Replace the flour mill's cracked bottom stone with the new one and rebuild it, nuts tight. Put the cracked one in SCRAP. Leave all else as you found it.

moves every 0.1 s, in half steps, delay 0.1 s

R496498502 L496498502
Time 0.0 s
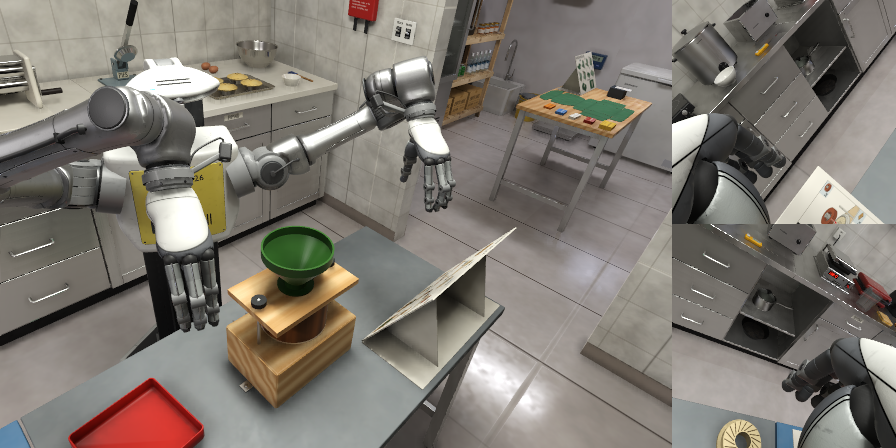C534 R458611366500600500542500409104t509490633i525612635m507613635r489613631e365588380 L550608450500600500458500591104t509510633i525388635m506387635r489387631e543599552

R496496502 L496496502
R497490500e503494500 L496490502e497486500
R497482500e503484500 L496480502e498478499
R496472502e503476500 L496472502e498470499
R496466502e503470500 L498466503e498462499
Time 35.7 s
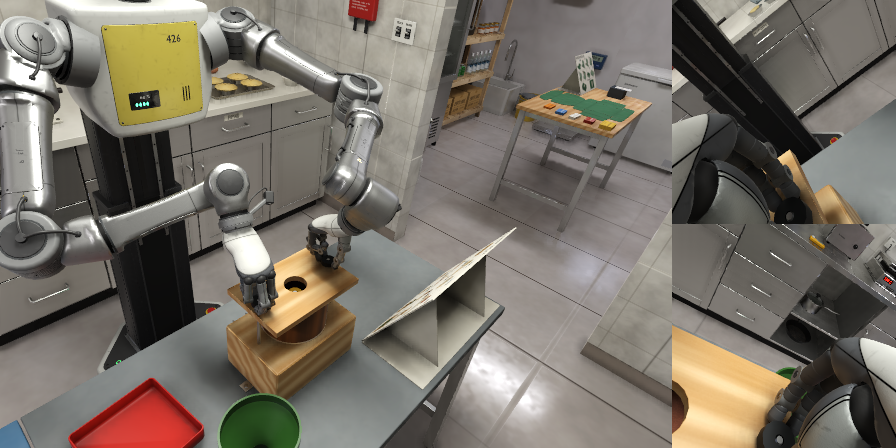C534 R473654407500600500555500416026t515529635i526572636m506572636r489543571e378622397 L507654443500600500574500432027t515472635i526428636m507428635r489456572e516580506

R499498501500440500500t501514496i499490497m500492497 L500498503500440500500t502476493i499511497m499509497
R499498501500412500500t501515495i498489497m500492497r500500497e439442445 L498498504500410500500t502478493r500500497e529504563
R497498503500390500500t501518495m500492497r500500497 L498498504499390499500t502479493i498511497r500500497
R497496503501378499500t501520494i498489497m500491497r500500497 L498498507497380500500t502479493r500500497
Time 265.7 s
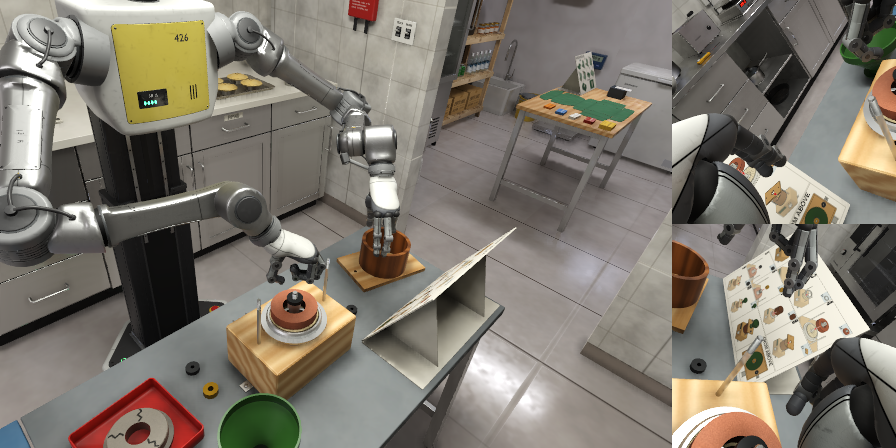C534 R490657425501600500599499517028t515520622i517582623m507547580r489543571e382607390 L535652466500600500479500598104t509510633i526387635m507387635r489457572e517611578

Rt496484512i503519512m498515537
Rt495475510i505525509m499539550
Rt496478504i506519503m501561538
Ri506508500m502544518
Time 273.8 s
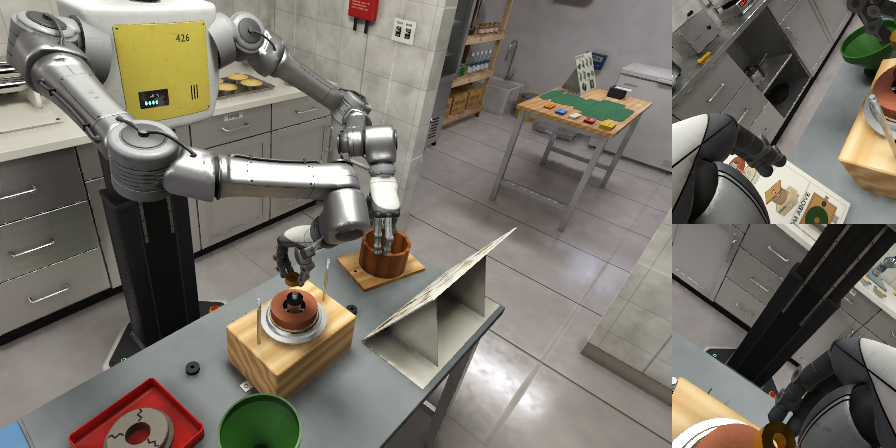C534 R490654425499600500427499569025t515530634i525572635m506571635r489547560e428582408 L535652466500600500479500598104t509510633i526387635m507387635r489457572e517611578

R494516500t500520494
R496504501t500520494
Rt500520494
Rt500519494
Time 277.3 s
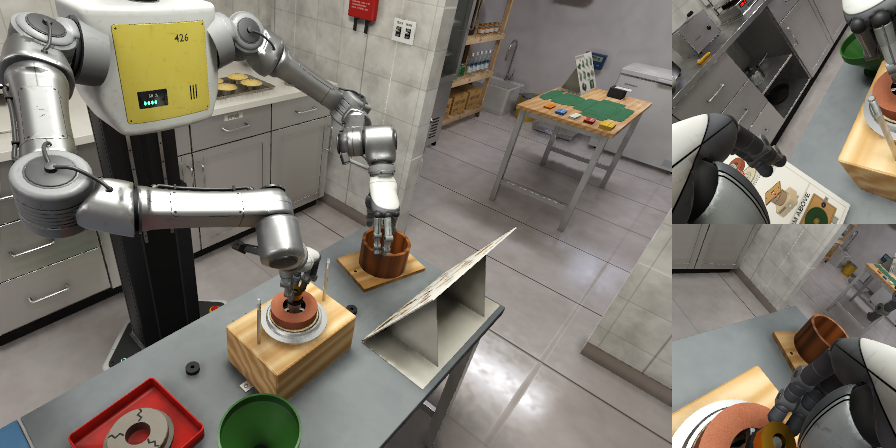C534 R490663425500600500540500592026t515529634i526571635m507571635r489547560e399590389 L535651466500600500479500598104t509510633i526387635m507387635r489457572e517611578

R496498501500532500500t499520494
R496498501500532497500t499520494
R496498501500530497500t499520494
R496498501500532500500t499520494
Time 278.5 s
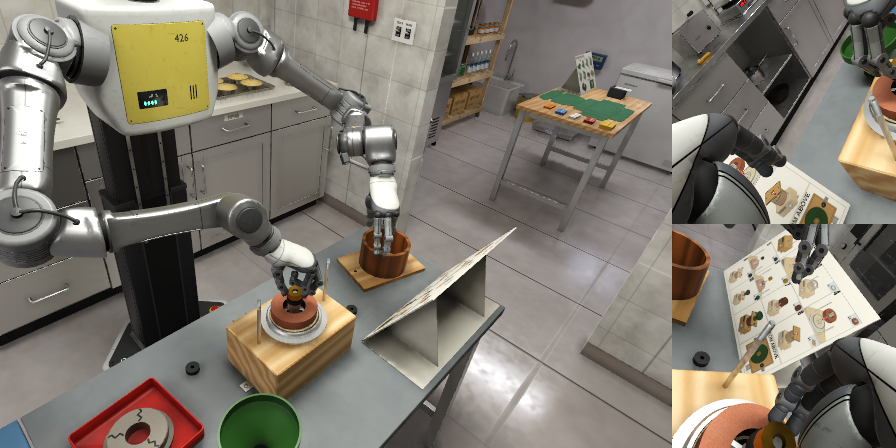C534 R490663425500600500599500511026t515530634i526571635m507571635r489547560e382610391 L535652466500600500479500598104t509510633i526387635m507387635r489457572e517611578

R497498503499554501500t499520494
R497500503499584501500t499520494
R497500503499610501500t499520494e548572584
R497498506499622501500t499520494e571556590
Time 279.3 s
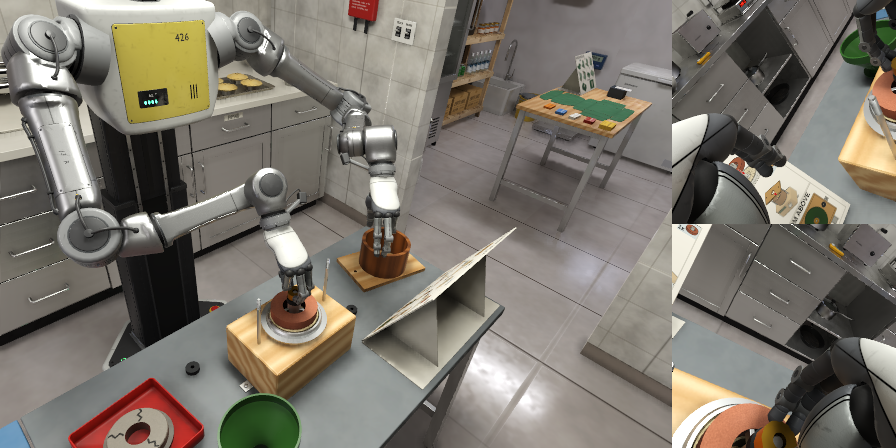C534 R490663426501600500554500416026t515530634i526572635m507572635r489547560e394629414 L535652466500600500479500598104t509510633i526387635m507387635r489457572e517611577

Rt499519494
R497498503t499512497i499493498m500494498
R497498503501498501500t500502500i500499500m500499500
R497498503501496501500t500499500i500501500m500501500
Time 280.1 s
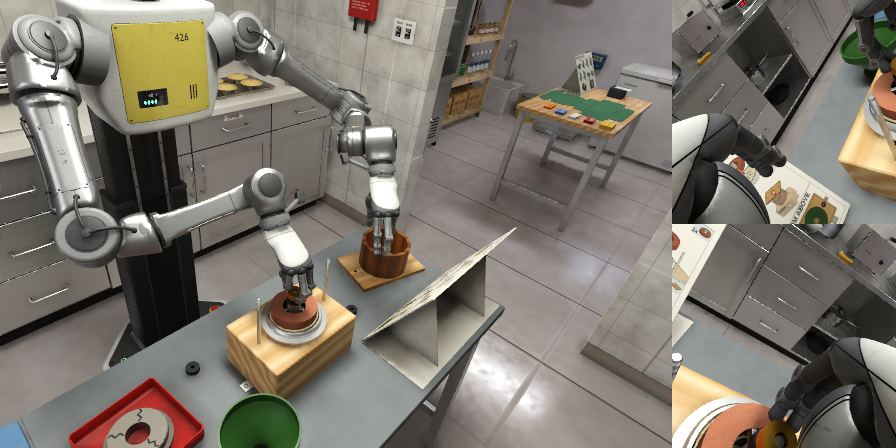C534 R490663426501600500563500423030t515529634i526574636m507575636r489547560e393628412 L535652466500600500479500598104t509510633i526387635m507387635r489457572e517611578

R494498497501396501500
R494498497503384500500m500501500
R494498497503380500500t500499500r500499502
R497496497504384499500r500498505e499384426
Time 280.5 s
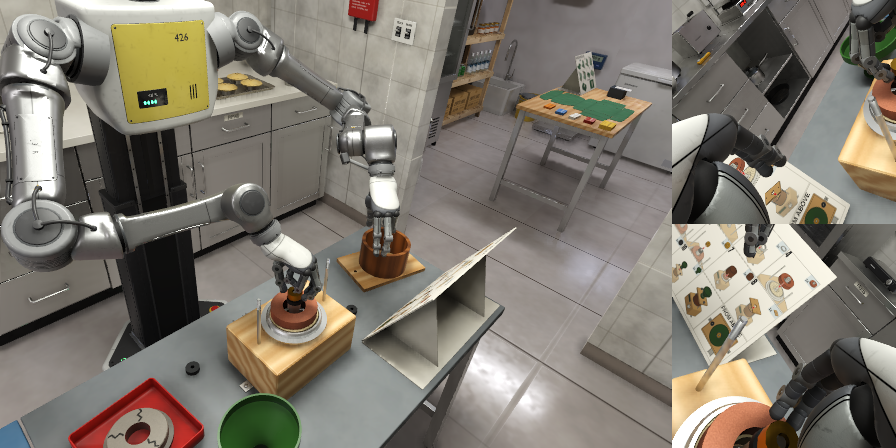C534 R490664426499600499599501487035t515526634i526577636m507577635r489546560e384617397 L535651466500600500479500598104t509510633i526387635m507387635r489457572e517611578

R499494496504396499500t500499500r500499506
R499494493504404499500r500499505
R499496493503408500500r500499505
R500494497501410499500r500499504
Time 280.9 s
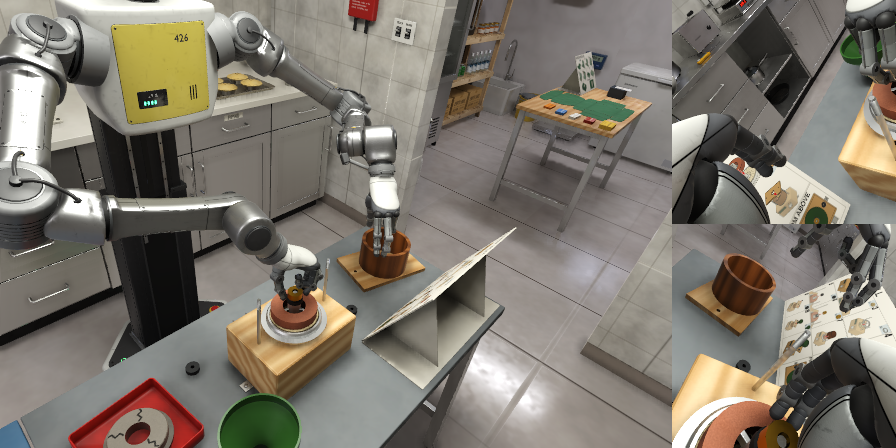C534 R490664425500600499581501559035t514525634i526577636m507577635r489545567e388594385 L535652466500600500479500598104t509510633i526387635m507387635r489457572e517611578

R499494501501406501500r500499503
R499494501501394501500r500500502
R500494503501384501500
R500496506503380503500r500500501
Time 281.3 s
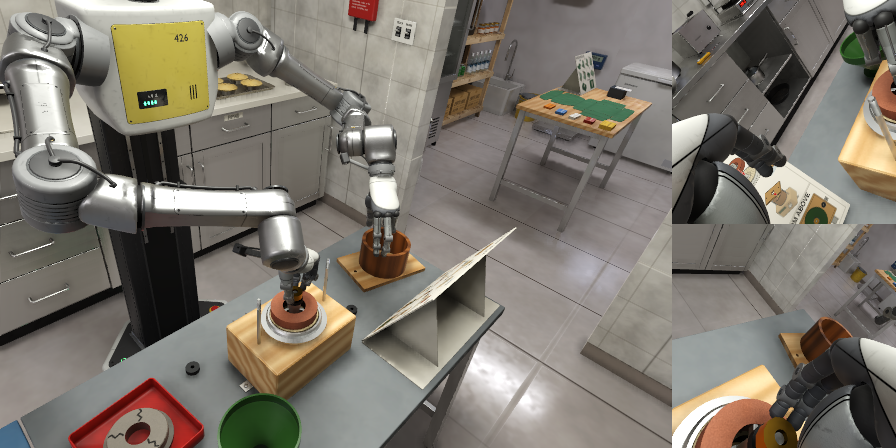C534 R490664424501600499522501597036t514525634i526577636m507577635r489544571e402587389 L535651466500600500479500598104t509510633i526387635m507387635r489457572e517611578

R500496506500380503500
R498496504498378504500e616486605
R497494503497390503500
R497494503498432504500
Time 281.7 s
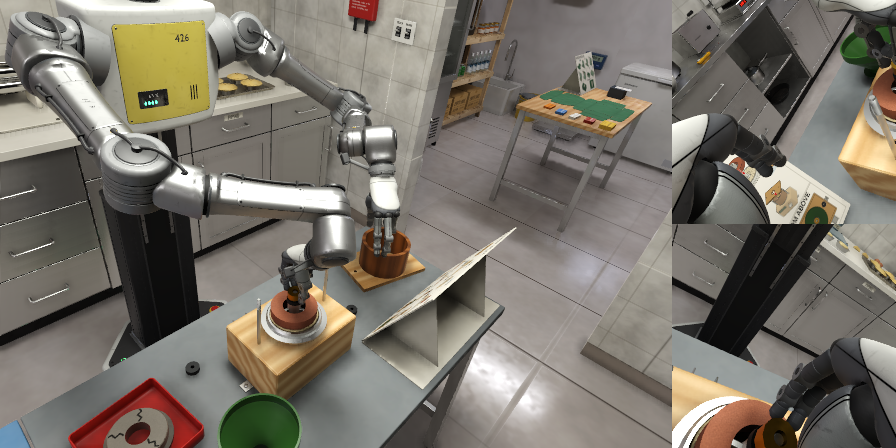C534 R491664425501600501441500580036t514525634i526577636m507577635r489543571e423587406 L535652466500600500479500598104t509510633i526387635m507387635r489457572e517611578

R494496503498474504500
hold
hold
hold
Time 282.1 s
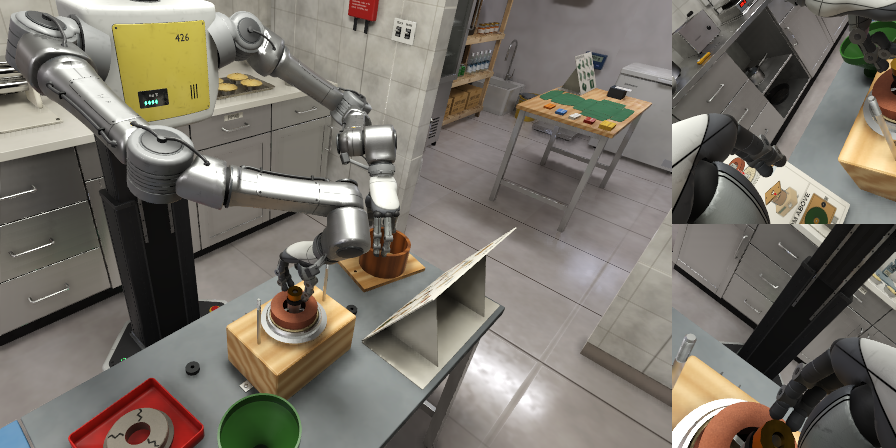C534 R491663425500600500426500567036t514525634i526577636m507577635r489543571e430586413 L535652466500600500479500598104t509510633i526387635m507387635r489457572e517611577

hold
hold
R493498501
hold
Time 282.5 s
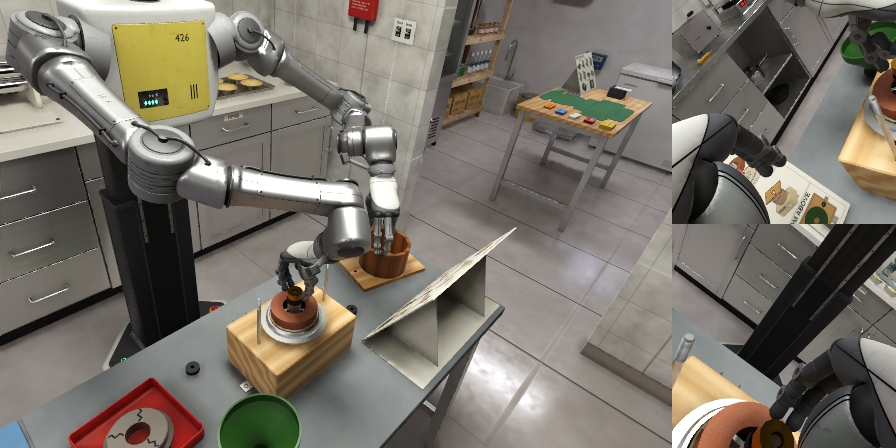C534 R491663425500600500426500567036t514525634i526577636m507577635r489543571e430586413 L535652466500600500479500598104t509510633i526387635m507387635r489457572e517611578

R494498500
hold
Rt500499500i500499500
Rt500503500i500495500m500496500
Rt501504500i500494500m500495500
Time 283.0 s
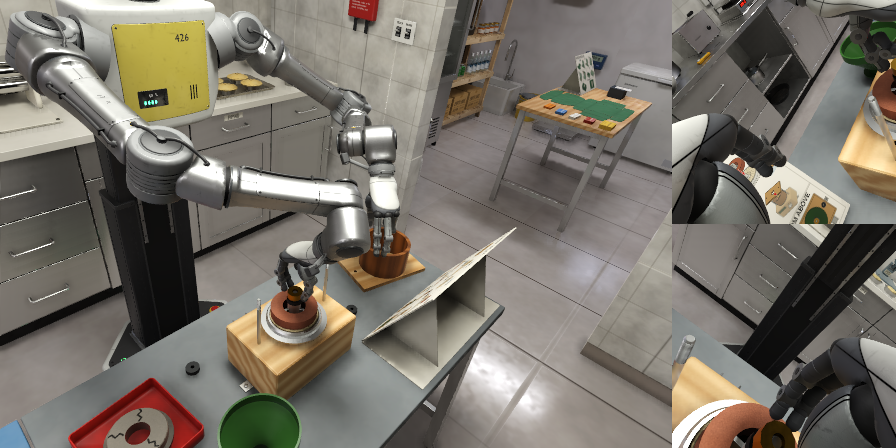C534 R490663425500600500426500567036t514525634i526577636m507577635r489543571e430586413 L535652466500600500479500598104t509510633i526387635m507387635r489457572e517611578

R496498501500502497500i500494500m500495500
Rt500499500i500499500m500495500
R494498500500504500500t500501500i499498499m500499500
R496498498500508500500t501509498i499494498m500497498r500500499
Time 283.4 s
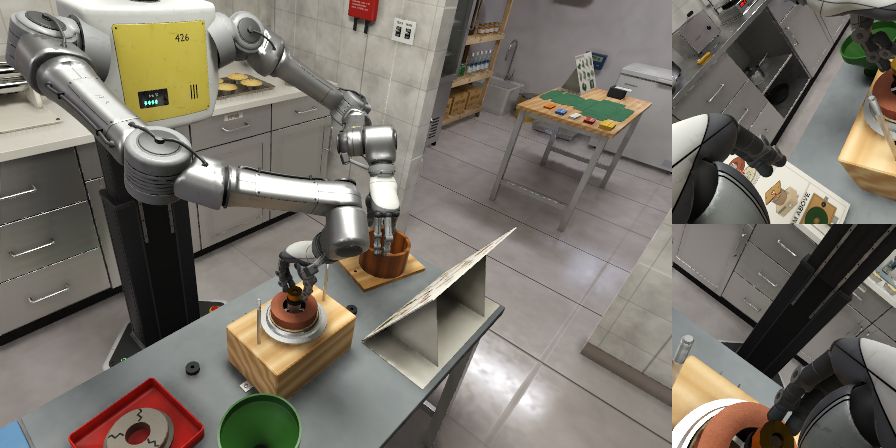C534 R491663426501600500426500568029t515527634i526572636m507572636r489543571e429586412 L535652466500600500479500598104t509510633i526387635m507387635r489457572e517611578

R497498500500524500500t501516496i499491498m500494497r500500497
R496498498500548500500t501515496e478502474
R493498498500578500500t501515497r500500497
R493498498501604499500t501516496i498491497m499494498r500500497e419510425
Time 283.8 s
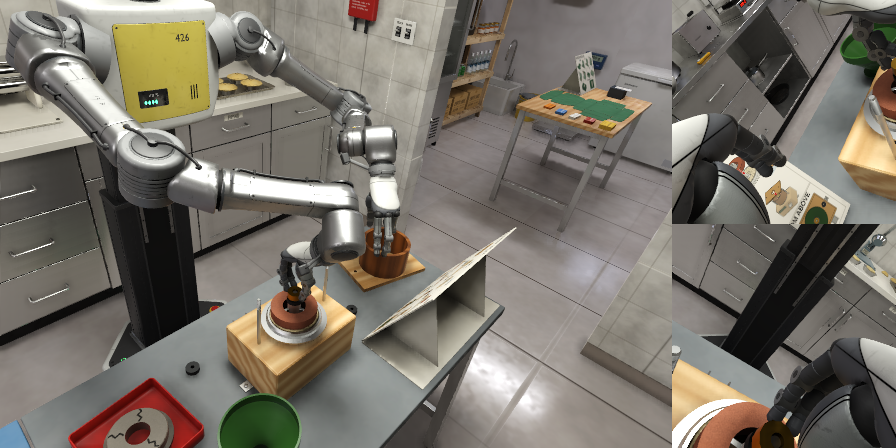C534 R491664425500600500440500580026t515528634i526571636m507571635r489543569e427587409 L535652466500600500479500598104t509510633i526387635m507387635r489457572e517611577

R493498498501618499500t501518495i498490497m499493497r500500497
R493498498501622499500t502520494i498489497m500492497r500500497e389506423
R493498498500616497500t502521494r500501497
R492498500502604496500t501521494i498488497m500491497r500501497
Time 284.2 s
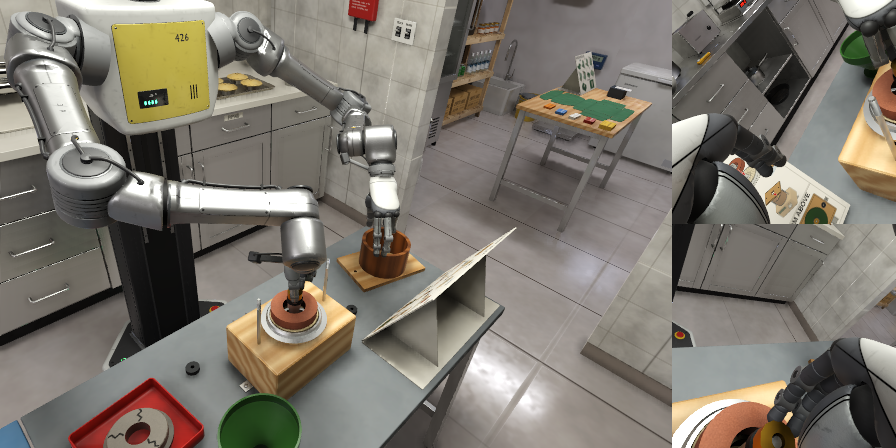C534 R491664425499600499516501599026t515529634i526571635m506570634r489544565e407588393 L535652466500600500479500598104t509510633i526387635m507387635r489457572e517611578

R492500500502594496500t501520494r500501497
R491500505503590497500t501520494r500501498e431542485
R491498505503590497500t501520494r500501498e429596509
R491500505500594497500t501520494r500502499e438620531
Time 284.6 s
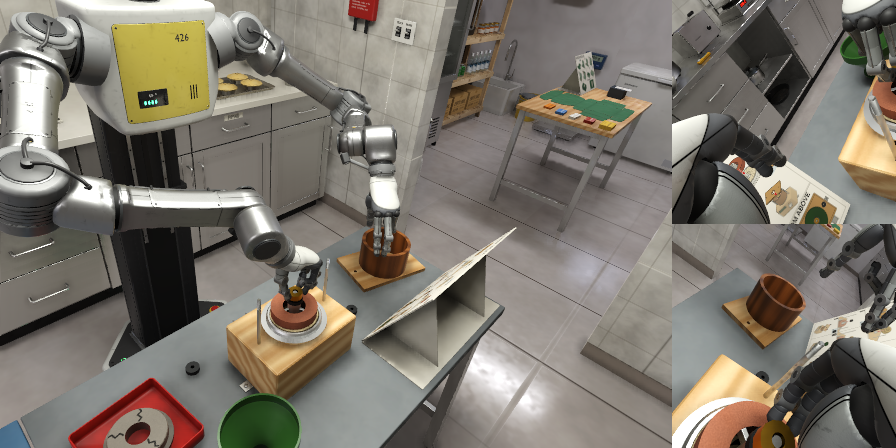C534 R490664425499600499577501564025t515529634i526571636m506571635r489545561e391589385 L535652466500600500479500598104t509510633i526387635m507387635r489457572e517611578

R494500505499606499500t501520494e460626551
R494500505499618499500t501519494e486622570
R494500505499624499500t501519494e513610584
R496500507497624500500t501519494e542592595
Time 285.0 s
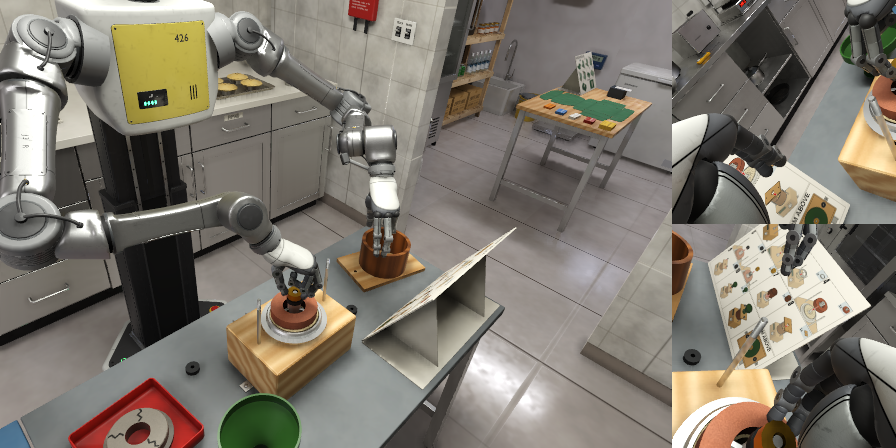C534 R490664425499600501600501494025t515530633i526571636m506571635r489547560e382614394 L535652466500600500479500598104t509510633i526387635m507387635r489457572e517611578

R497500506497624500500t501519495e568574601
R497498506497608500500t501518495
R496498507496564501500t501519495
Rt501519494
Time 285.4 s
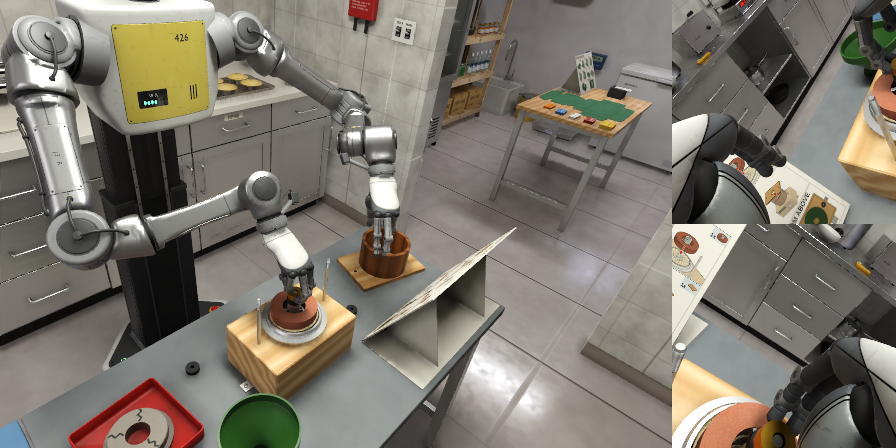C534 R490664425501600502561501421025t515530634i527571636m506571635r489547560e392630413 L535652466500600500479500598104t509510633i526387635m507387635r489457572e517611577

Rt500518495i497487496
Rt500518495m500489496
R496498501500500500500t500518495
Rt500518495i498486496
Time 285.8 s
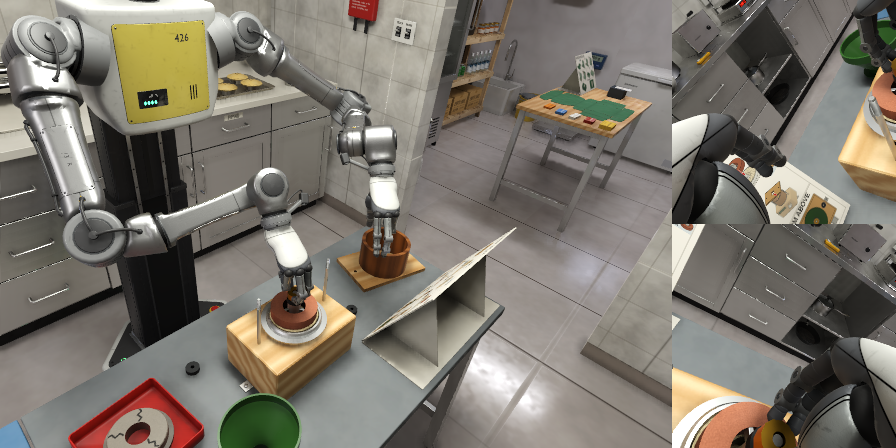C534 R490664426500600500553500415025t515530634i526572636m506572635r489547560e394631416 L535652466500600500479500598104t509510633i526387635m507387635r489457572e517611577

Rt500518495
Rt500518494
Rt500514496i498490497m500492497
R497498503t500505499i499497499m500497499
R497498506500496500500t500499500i500501500m500501500
R497498506500492500500
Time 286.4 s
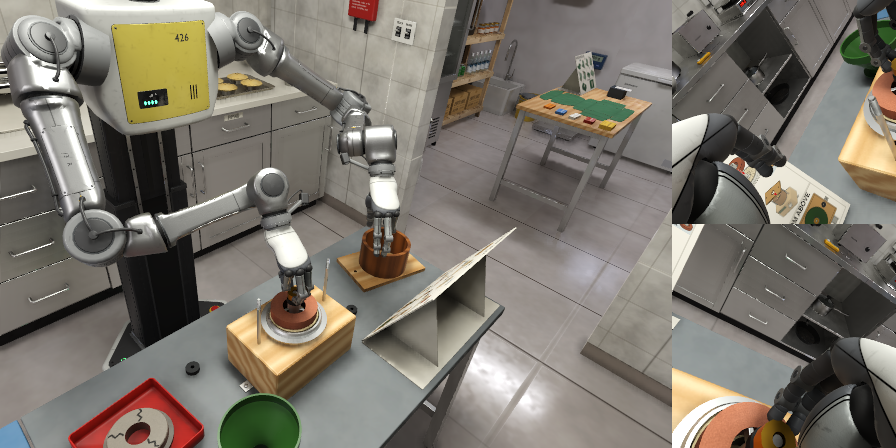C534 R490664426501600500553500415027t515530634i526573636m507573635r489547560e394631416 L535652466500600500479500598104t509510633i526387635m507387635r489457572e517611578

R498498504500484500500t500499500
R497498503500456500500t500499500i499500500m500500499
R497498503500426500500t499497500i500502500m500502500e457464436
R496498498500402500500i500503500m500502500
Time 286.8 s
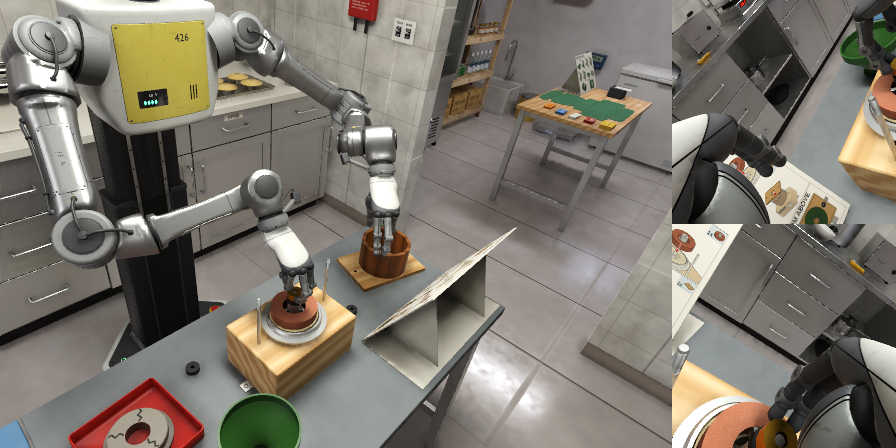C534 R490664426500600500571500429030t515529634i526575636m506575635r489547560e391630413 L535652466500600500479500598104t509510633i526387635m507387635r489457572e517611577

R496496498500388500500
R496496498501380499500
R496496498503380500500t500499500
R496494496504390499500r500498505
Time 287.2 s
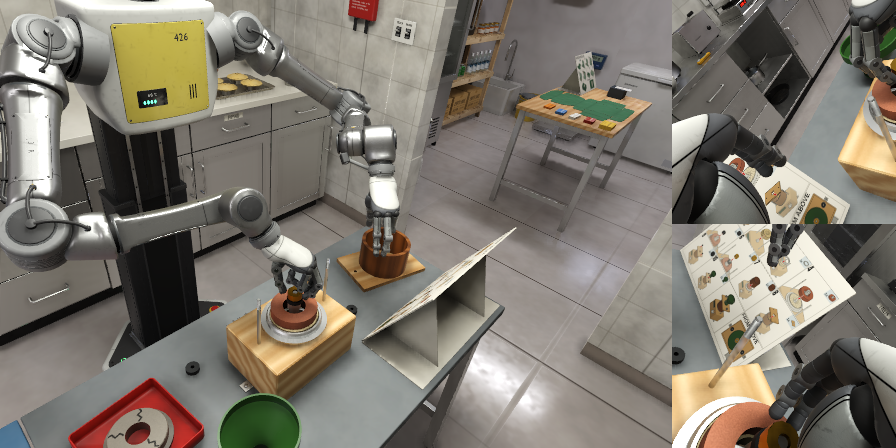C534 R490664426499600499600501503035t515526634i526577636m506577635r489547560e383616396 L535651466500600500479500598104t509510633i526387635m507387635r489457572e517611578

R499494496504400499500i499500499r500497506
R500496494503404500500r500497507
R500494494503406500500r500499505
R499492499503404500500r500500504
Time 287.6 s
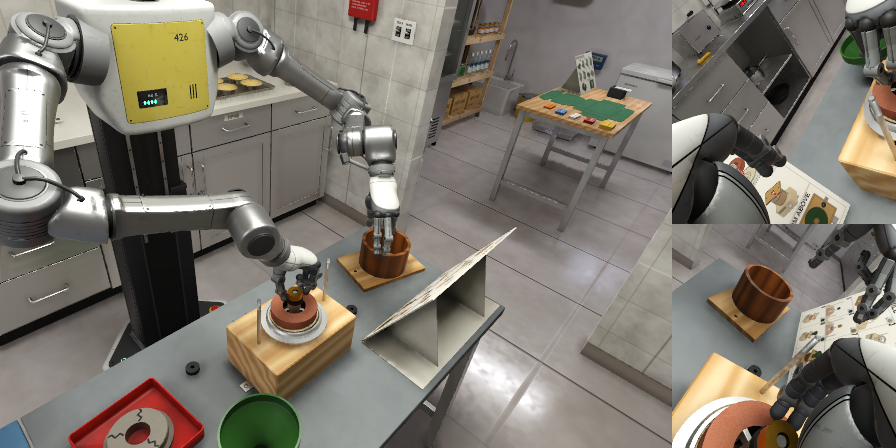C534 R490664425500600499573501569035t514526634i526577635m506577635r489543567e389593386 L535652466500600500479500598104t509510633i526387635m507387635r489457572e517611578

R500492503503394500500r500500503
R500496503501384501500
R500496506500378503500
R500496506500378503500
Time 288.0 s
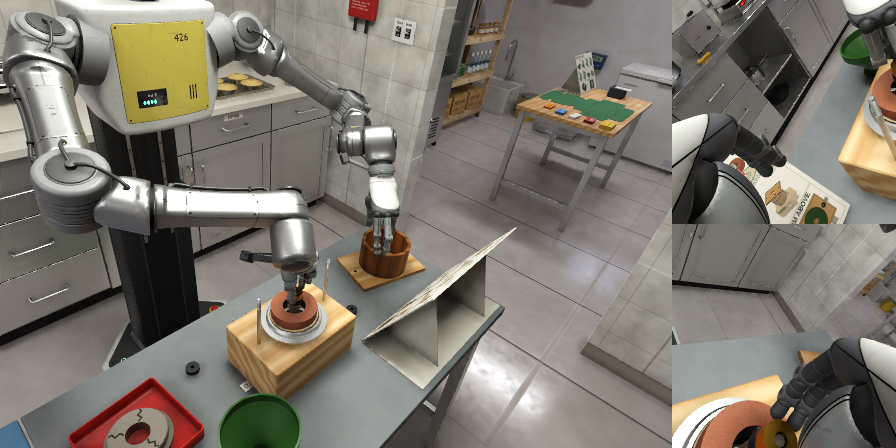C534 R490664425501600500503500600036t514525634i525577635m506577635r489543571e406590392 L535652466500600500479500598104t509510633i526387635m507387635r489457572e517611578

R500496506500378503500
R498496504497388503500e602482597
R496494504497428503500
R494494500497472503500
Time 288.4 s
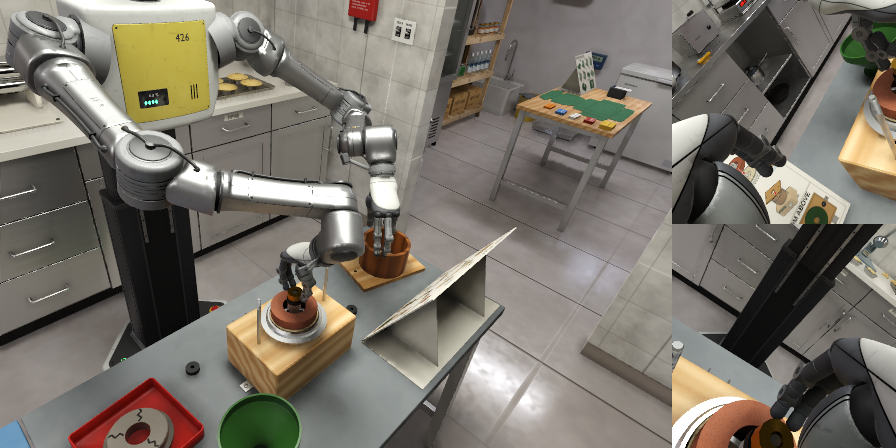C534 R491664426501600501430500571036t514525634i525577635m506577635r489543571e427588410 L535652466500600500479500598104t509510633i526387635m507387635r489457572e517611578

hold
R494498497499498501500
R496498501
Ri500499501m501498500
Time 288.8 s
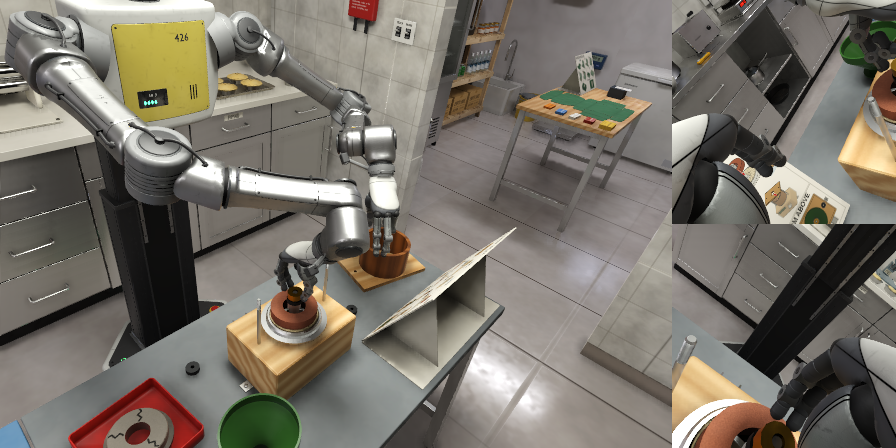C534 R490663425500600500426500567036t514525634i525577635m506577635r489543571e430587412 L535651466500600500479500598104t509510633i526387635m507387635r489457572e517611577

Rt501503501i500496501m501495500
R496498501500502500500i500495500m500495500
Rt501504500i500493499m500494499
R494498500500502500500t500500499i500493500m500494500
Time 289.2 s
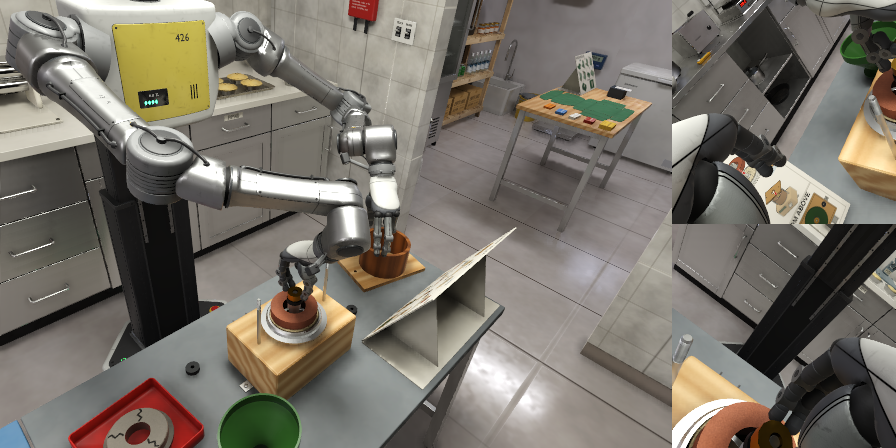C534 R491663426500600500426500567030t515527635i526573636m507572635r489543571e430587413 L535652466500600500479500598104t509510633i526387635m507387635r489457572e517611578

R494498500500506500500t500502500i500499500m500499500
R496498498500512500500t501510498i499496499m500497499r500500499
R496498498500534500500t502519496i499493497m499494497r500500497
R496500498500560497500t502524493i498489496m499490496
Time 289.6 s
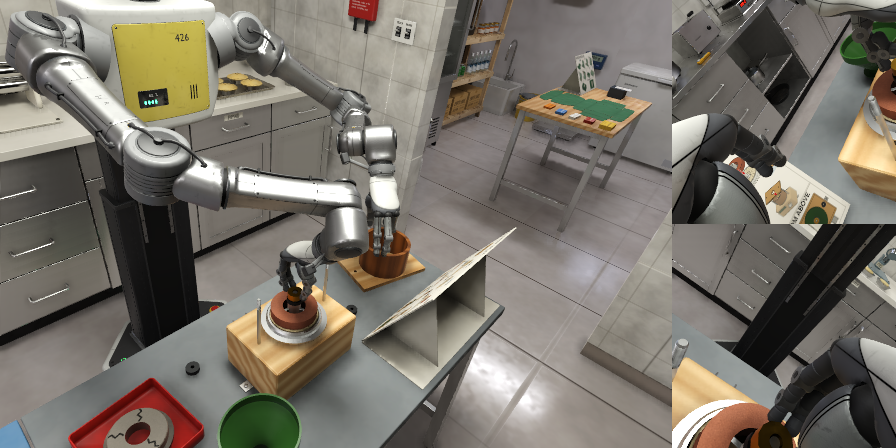C534 R491663426500600500431500572028t515528634i526572636m507571636r489543571e429587412 L535652466500600500479500598104t509510633i526387635m507387635r489457572e517611578

R493498498500588497500t502523493r500500497e436510434
R493498498501610499500t502523494i498488497r500500497
R492498500501622499500t502522494r500500497e395512420
R492498500501622499500t502523493r500500497
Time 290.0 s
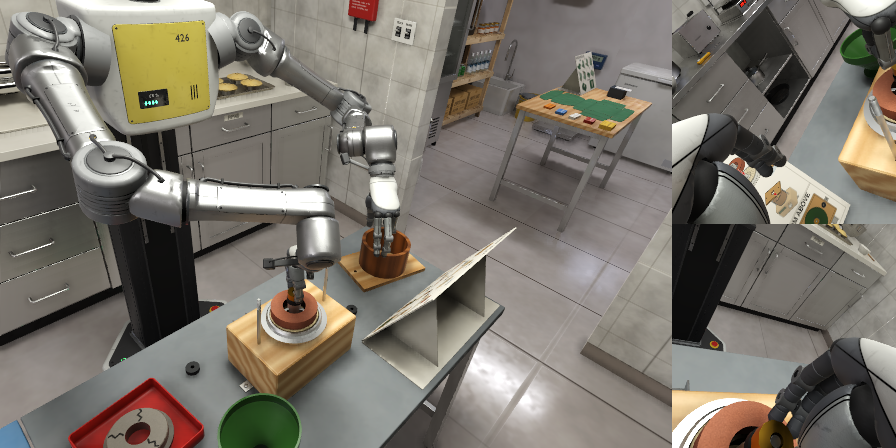C534 R491664425500600499491501600025t515529634i526572635m506569635r489543566e416589399 L535652466500600500479500598104t509510633i526387635m507387635r489457572e517611578

R492498500503612497500t502523493r500501497
R490500501503602497500t502523493r500501497
R490500504503598497500t502522493r500501497e427518472
R491500505503596497500t501522493r500501498e431558494
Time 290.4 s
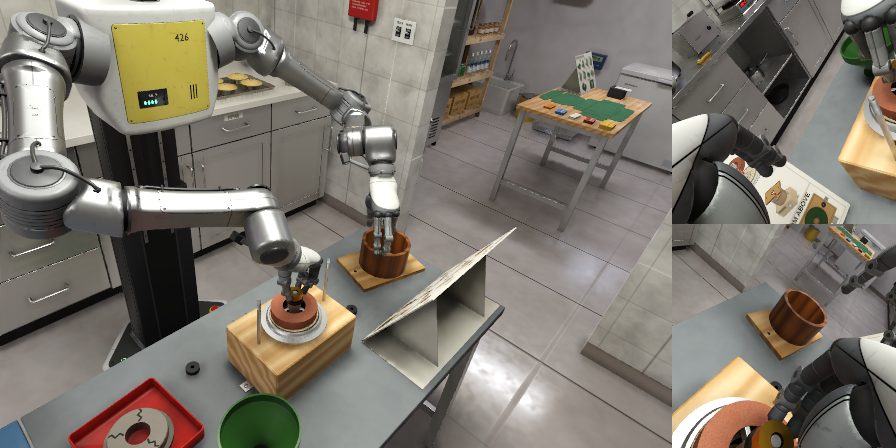C534 R491664425499600499565502576025t515529634i526572636m506570635r489544563e396589387 L535652466500600500479500598104t509510633i526387635m507387635r489457572e517611578

R493498507502598496500t501522493e436594516
R491500508500608497500t501522493r500502499e451616541
R493500510500616497500t501522493e477624563
R495500510499622499500t501521494i498487496m500490496e506616579
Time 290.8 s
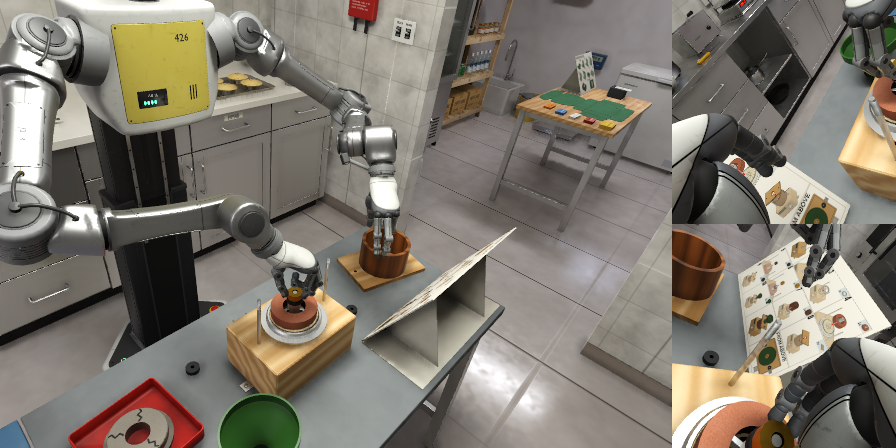C534 R490664425499600500599501512025t515530634i526572636m506571635r489546561e383605389 L535652466500600500479500598104t509510633i526387635m507387635r489457572e517611578

R497498508499624499500t501520494e537600592
R497498508499624499500t501520494e561578597
R500498508497618500500t501520494e576550590
R500498508497578500500t500520494
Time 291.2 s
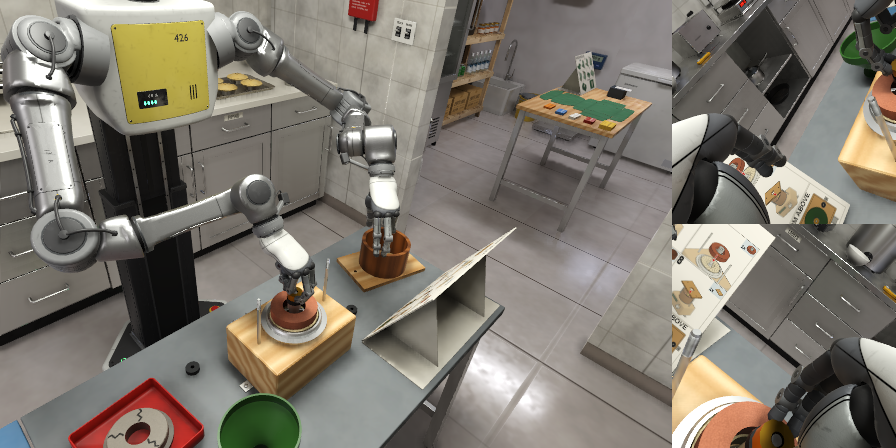C534 R490664425501600502572501431025t515530634i526572636m506571635r489547560e388626406 L535652466500600500479500598104t509510633i526387635m507387635r489457572e517611578

R498498507497532500500t500520494
R497498506499506501500t500520494m501489496
Rt500520494
R497498500500500500500t500520494
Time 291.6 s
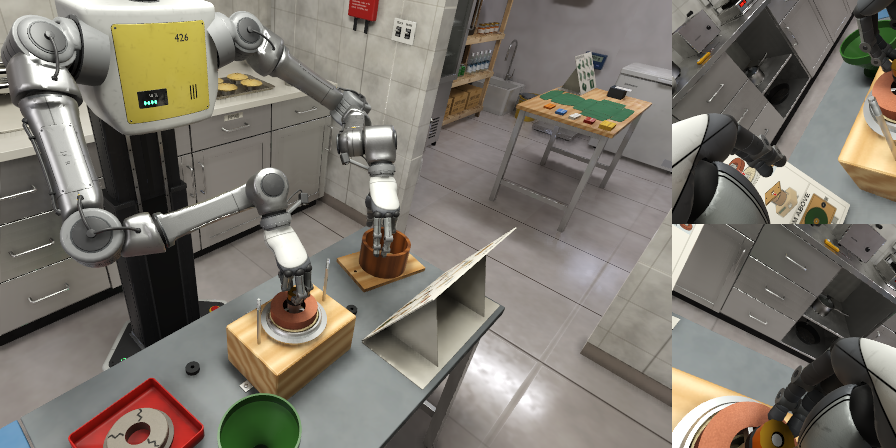C534 R490664425500600500553500415025t515530634i526572636m506571635r489547560e394629414 L535652466500600500479500598104t509510633i526387635m507387635r489457572e517611577

Rt500520494
Rt500520494
Rt500520494
R497498500t500520494
Rt500521494
Rt500521494
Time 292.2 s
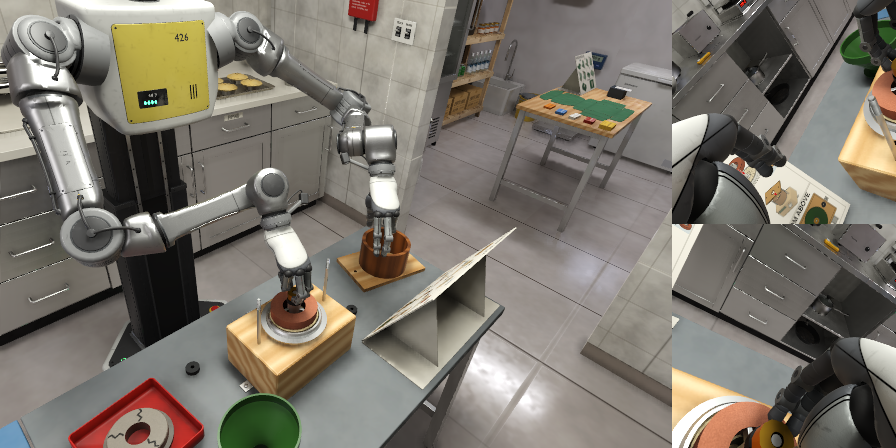C534 R490664425501600500553500415025t515530634i526572636m507571635r489547560e394629414 L535652466500600500479500598104t509510633i526387635m507387635r489457572e517611578

Rt500521494
Rt500521494
Rt500511497i499493498m500495498
R497498506500498500500t500501500i500500501m500500501
R498498507500494500500t500499500i500501500m500501500
R497498506500490500500
R497498503500472500500t500499500i500500499m500500499
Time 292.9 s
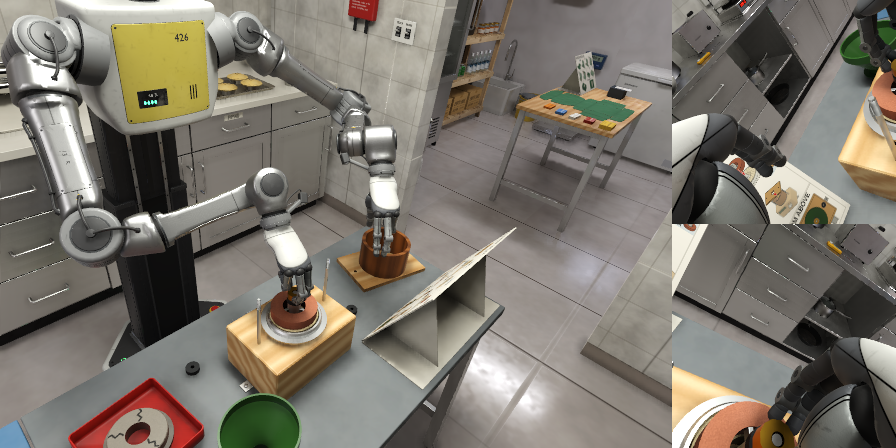C534 R490664426500600500555500416029t515529634i526574636m507573636r489547560e394629414 L535652466500600500479500598104t509510633i526387635m507387635r489457572e517611577

R497498503500442500500t500499500
R496498501500414500500t499496500i500503500m500503500e450454426
R494498500501394499500i499504500m501502499
R496498498503382500500m501501499
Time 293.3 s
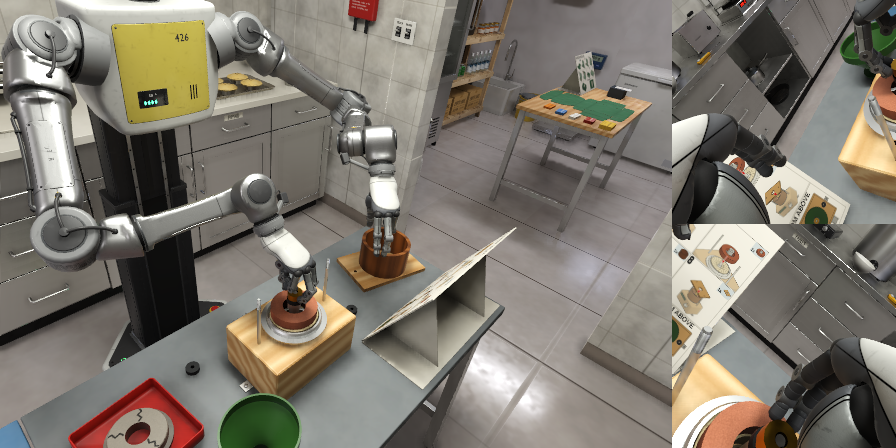C534 R490664426499600499587500450034t515526634i526576636m507576636r489547560e388624405 L535652466500600500479500598104t509510633i526387635m507387635r489457572e517611577

R497496497503380500500i500501500
R497496497503386497500i500499500e505380429
R497494497504398499500
R497494494503406500500i500499500r500499502e549388468
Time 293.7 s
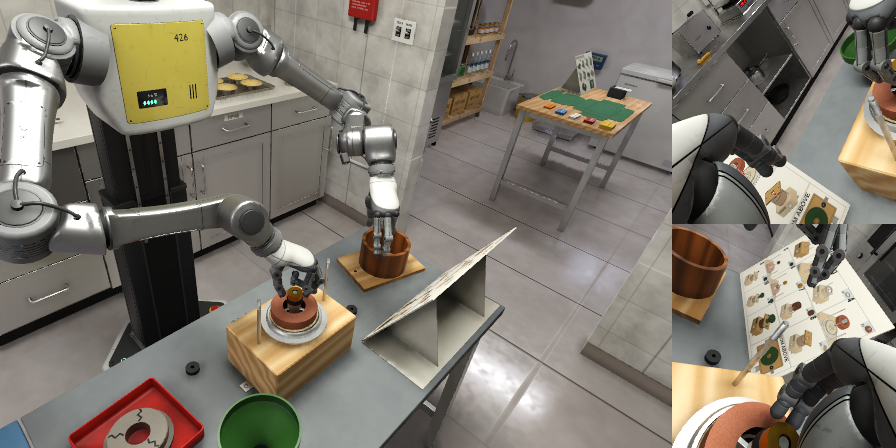C534 R490664426500600498595501532037t514525634i526578636m508577635r489547560e384605389 L535651466500600500479500598104t509510633i526387635m507387635r489457572e517611578

R499494493503408500500m499500500r500498505
R500494497503408500500r500497507
R500494500503404500500r500498506
R500496503501394501500r500499505
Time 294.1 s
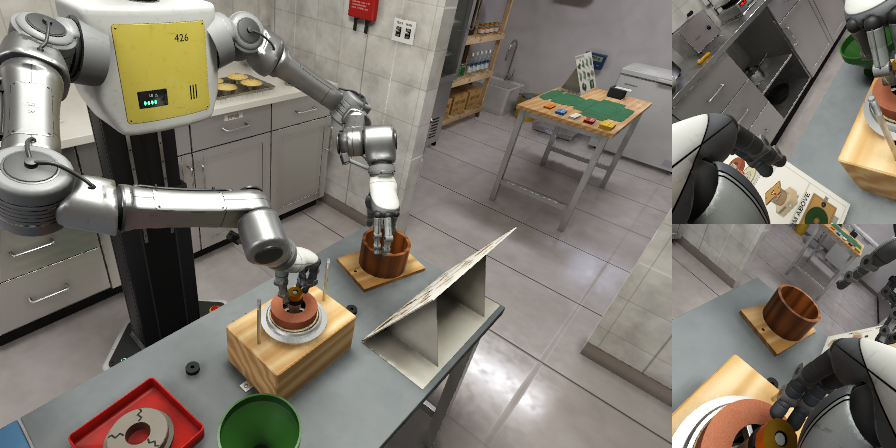C534 R490664425501600499555501584036t514525634i526577636m507577635r489544566e394587386 L535652466500600500479500598104t509510633i526387635m507387635r489457572e517611578

R498494504503384503500
R498494504501380504500r500500502
R498496504500378503500e623490596
R498498504497378503500r500500501
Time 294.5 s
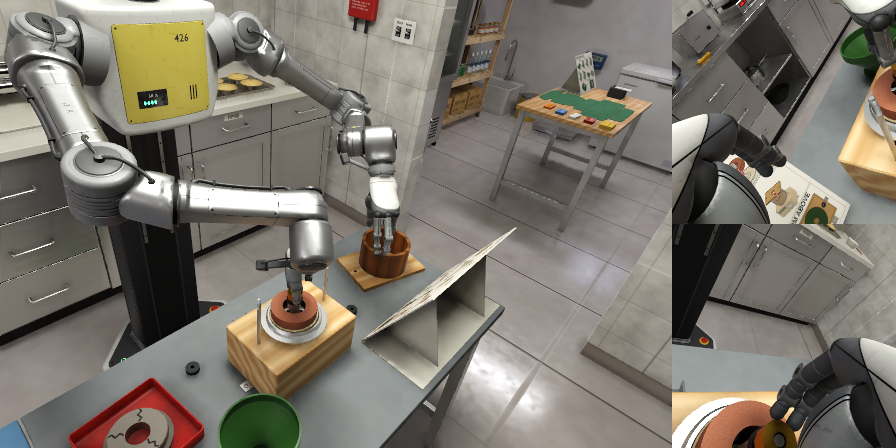C534 R490664425502600500475500597036t514525634i526577636m507577635r489543570e414589397 L535652466500600500479500598104t509510633i526387635m507387635r489457572e517611578

R498494504497398503500
R496494504498442504500
hold
hold
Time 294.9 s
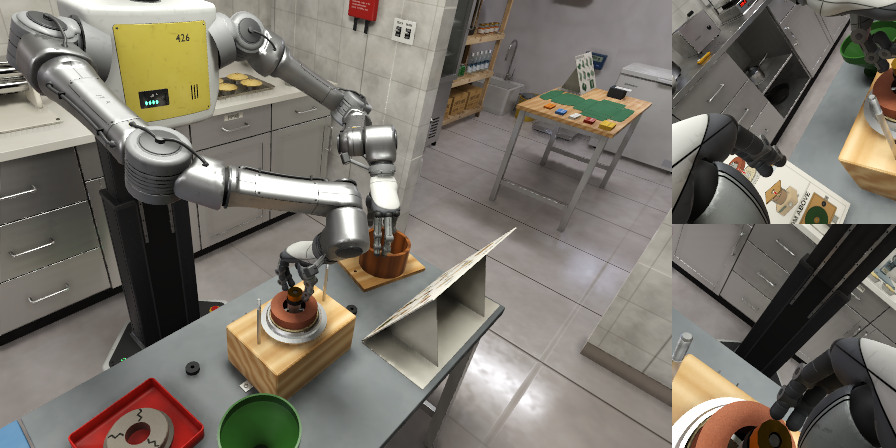C534 R491664426501600501426500567036t514525634i526577636m507577635r489543571e429587412 L535652466500600500479500598104t509510633i526387635m507387635r489457572e517611578

hold
hold
Rt500501500i500498500
Rt501505500i500495500m500496500
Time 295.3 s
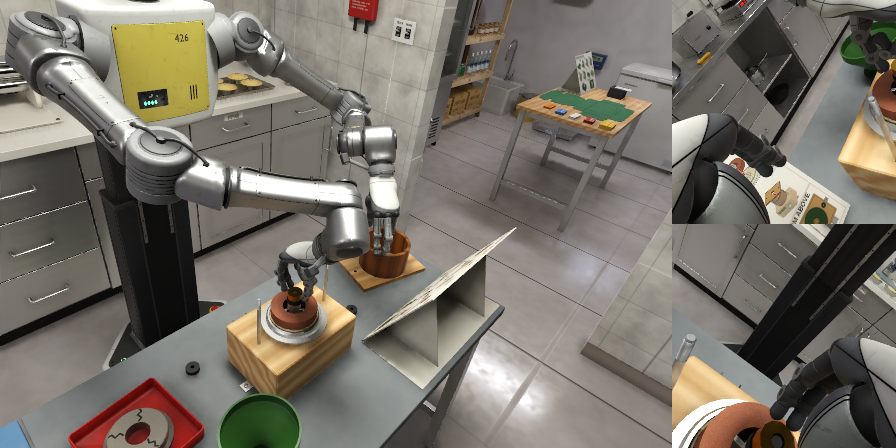C534 R491664425500600500426500567036t514525634i526577636m507577635r489543571e430587413 L535652466500600500479500598104t509510633i526387635m507387635r489457572e517611577

R494498500500502500500i500494500
Rt501505500i500494500m500496500
R494498500500506500500t500499500i500499500m500496501
R496498501499512499500m500496500
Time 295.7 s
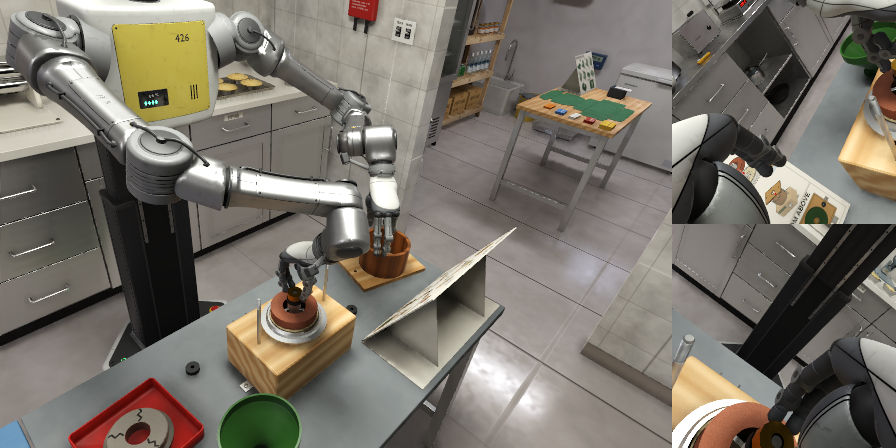C534 R491664425500600500427500568029t515527635i526572636m506573635r489543571e430587413 L535652466500600500479500598104t509510633i526387635m507387635r489457572e517611578

R494498500499534499500m500495500e485500481
R496498498501560499500t501510498i499493498m500497498
R494498497501588499500t502518496i499489497m500494497r500500497
R494498497501610499500t502524494i498487497m500491496e409508421
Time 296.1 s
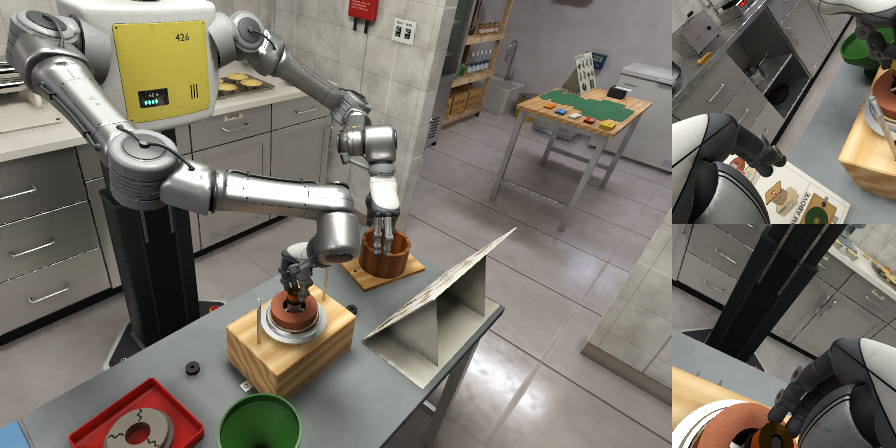C534 R491664426500600500451500587027t515527634i526571635m507570635r489543571e425587407 L535652466500600500479500598104t509510633i526387635m507387635r489457572e517611577

R493498496501622499500t502523494r500500497
R492498497501622499500t502522494r500500497
R490498498501612499500t502521493i498487496r500500497
R492500500502600496500t502521493r500500497e422488455
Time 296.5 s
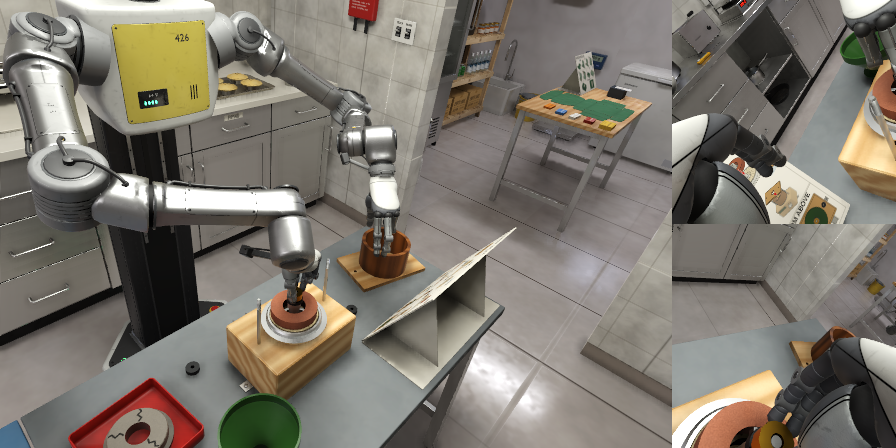C534 R491664425499600499534502594026t515529634i526571636m507570635r489544567e405588391 L535652466500600500479500598104t509510633i526387635m507387635r489457572e517611578

R490500501502592496500t501521494r500501497e430506469
R490500504503590497500t501521494r500501497e427570495
R491498505503590497500t501521494r500501497e429612518
R491498505500600497500t501521494r500501498e445624538
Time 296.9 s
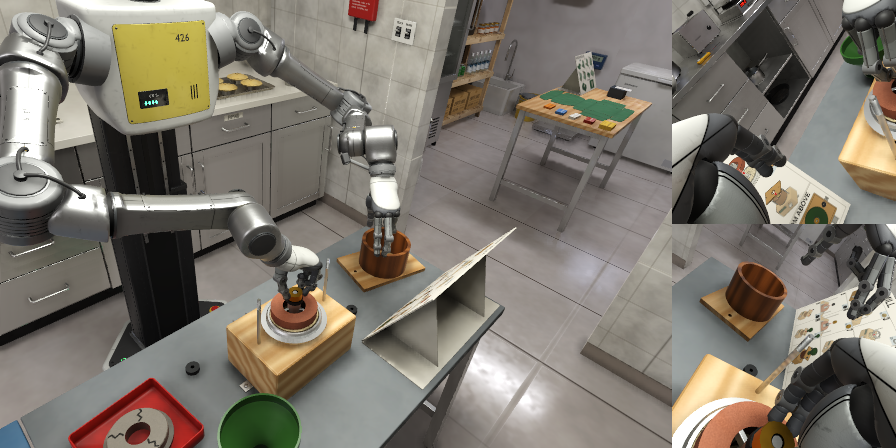C534 R490664425499600500585501553026t515529634i526571636m507570635r489544563e390592385 L535652466500600500479500598104t509510633i526387635m507387635r489457572e517611578

R493500507499612499500t501521494e470624558
R493500507499620499500t501520494r500502499
R494498508499624499500t501520494
R497498508499624499500t501519494m499489496
